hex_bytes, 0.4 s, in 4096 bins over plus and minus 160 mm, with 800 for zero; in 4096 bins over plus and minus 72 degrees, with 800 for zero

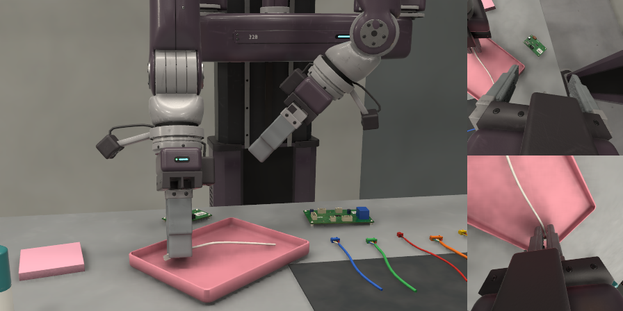R -70 259 610, 3 95 -32, 21 -31 -92, 11. L 52 160 783, -65 74 19, 26 -1 96, 94. Camera 285, 0 22 97, 100 0 0

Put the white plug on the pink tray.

8087FA80E800800800FFF8057FE80780080080000D
